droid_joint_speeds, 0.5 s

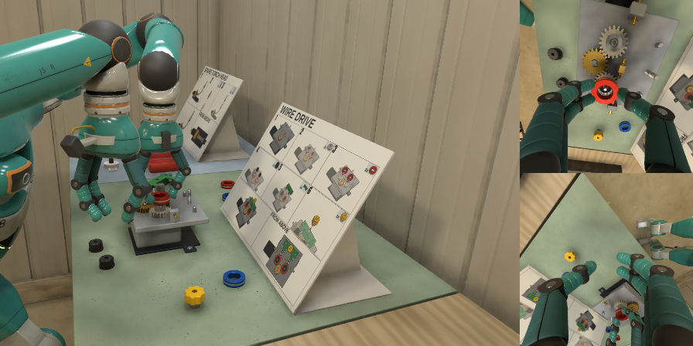R joints 115 71 -62 109 107 -103 -103, 463 -185 167, -1 -1 -100, -98 18 0, 28, tips 0 -23 146, 12 22 147, -12 22 147. L joints 140 46 -97 98 -63 78 112, 464 15 117, -2 1 -100, 79 61 -1, 30, tips 0 24 146, 12 -24 147, -12 -23 147. Torso joints 391. Base. Camera 740 -747 444, -10 94 -33, 99 12 4

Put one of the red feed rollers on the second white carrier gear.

[0.00, 0.00, 0.00, 0.00, 0.00, 0.00, 0.00, 0.77, 0.000, 0.000, 0.000, 0.000, 0.000, 0.000, 0.000, 0.000, 0.000, -0.03, -0.01, -0.02, 0.01, -0.03, -0.04, 0.01, 0.88, 0.000, 0.000, 0.000, 0.000, 0.000, 0.000, 0.000, 0.000, 0.000, 0.000, 0.000, 0.000, 0.000]
